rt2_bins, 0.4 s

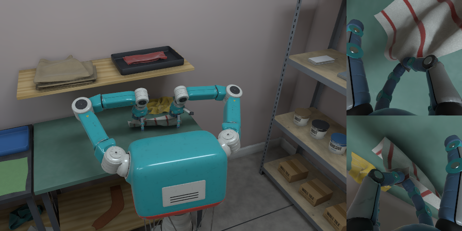R 450 -101 918, 44 4 -90, -4 100 3, 0, tips 0 -9 120, 75 0 122, 0 5 119, -76 0 122. L 452 110 932, 45 5 -89, 13 -99 1, 0, tips 0 6 120, 76 0 122, 0 -6 120, -76 0 122. Base. Camera -930 257 1858, 81 -20 -55, -24 -97 0

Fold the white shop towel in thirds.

0 141 130 163 125 87 144 255 128 128 128 128 128 128 128 128 128 128 128 128 127 134 156 133 90 128 255 128 128 128 128 128 128 128 128 128 128 128 128 128 128 128
